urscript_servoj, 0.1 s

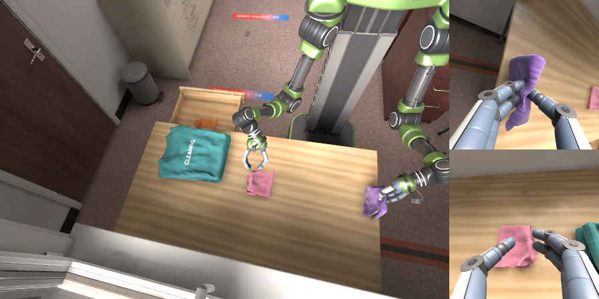R joints 37 12 113 61 -108 63, 570 -402 922, 70 1 -71, 3 -100 2, 27, tips 0 -23 146, 12 21 147, -12 21 147. L joints 10 15 105 64 -93 106, 605 154 892, 33 -35 -88, 13 -90 41, 0, tips 0 10 146, 12 -5 147, -12 -5 148. Torso joints 534. Base. Camera 1013 -311 2022, -41 -20 -89, -22 97 -11
servoj([0.6494, 0.2158, 1.9687, 1.0561, -1.8826, 1.0993]) # right
rq_move(200) # right
set_thumb([0.000, -0.023, 0.146]) # right
set_index([0.012, 0.021, 0.147]) # right
set_middle([-0.012, 0.021, 0.147]) # right
servoj([0.1719, 0.2563, 1.8329, 1.1116, -1.6146, 1.8431]) # left
rq_move(255) # left
set_thumb([0.000, 0.010, 0.146]) # left
set_index([0.012, -0.005, 0.147]) # left
set_middle([-0.012, -0.005, 0.148]) # left
set_torso([0.534])
set_base([0.000, 0.000, 0.0000])

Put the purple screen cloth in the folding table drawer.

set_index([0.012, 0.022, 0.147]) # right
set_middle([-0.012, 0.022, 0.146]) # right
servoj([0.0864, 0.2770, 1.9232, 0.9463, -1.6671, 1.9148]) # left
set_thumb([0.000, -0.007, 0.138]) # left
set_index([0.012, 0.006, 0.142]) # left
set_middle([-0.012, 0.011, 0.141]) # left
